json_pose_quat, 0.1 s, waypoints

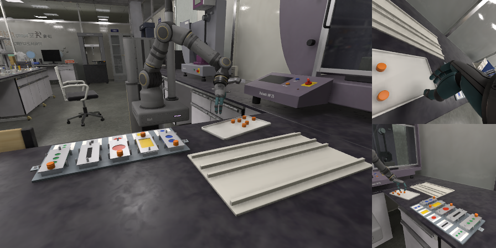R 447 216 874, 5 -5 -100, 76 -64 7, 26, tips 12 20 104, 18 58 105, 3 60 105. Base. Camera 1146 -219 1112, -87 34 -35, 37 93 -1
{"arm": {"position": [0.447, 0.216, 0.874], "rotation": [0.033, 0.906, 0.422, 0.013], "gripper": 0.026, "thumb": [0.012, 0.020, 0.104], "index": [0.018, 0.058, 0.105], "middle": [0.003, 0.060, 0.105]}, "base": [0.000, 0.000, 0.000]}

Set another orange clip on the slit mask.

{"arm": {"position": [0.440, 0.279, 0.863], "rotation": [0.034, 0.904, 0.425, 0.014], "thumb": [0.013, 0.020, 0.104], "index": [0.018, 0.059, 0.105]}, "base": [0.000, -0.001, 0.000]}
